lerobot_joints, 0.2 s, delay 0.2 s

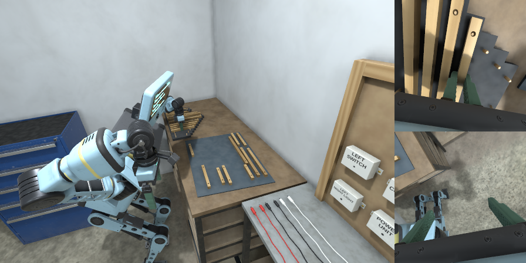R joints 66 138 1 110 144 -105 15, 272 -418 284, 0 0 -100, 0 -100 0, 110. L joints 133 103 -79 136 102 -104 47, 302 440 30, 0 0 -100, 22 -97 0, 14. Torso joints 273. Base. Camera 429 -890 759, -1 87 -50, 100 -4 -8
{"right_j1.pos": 65.8, "right_j2.pos": 137.6, "right_j3.pos": 1.1, "right_j4.pos": 110.3, "right_j5.pos": 143.8, "right_j6.pos": -105.3, "right_j7.pos": 14.9, "right_grip.pos": 100, "left_j1.pos": 133.2, "left_j2.pos": 102.7, "left_j3.pos": -79.4, "left_j4.pos": 135.9, "left_j5.pos": 102.0, "left_j6.pos": -104.1, "left_j7.pos": 47.4, "left_grip.pos": 12, "t1.pos": 273.3, "forward.pos": 0.0, "left.pos": 0.0, "turn_left.pos": 0.0}

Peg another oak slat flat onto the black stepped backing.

{"right_j1.pos": 65.8, "right_j2.pos": 137.7, "right_j3.pos": 1.2, "right_j4.pos": 110.3, "right_j5.pos": 143.8, "right_j6.pos": -105.3, "right_j7.pos": 14.9, "right_grip.pos": 100, "left_j1.pos": 133.1, "left_j2.pos": 103.0, "left_j3.pos": -79.5, "left_j4.pos": 136.2, "left_j5.pos": 101.6, "left_j6.pos": -103.7, "left_j7.pos": 47.2, "left_grip.pos": 26, "t1.pos": 273.3, "forward.pos": 0.0, "left.pos": 0.1, "turn_left.pos": 0.0}
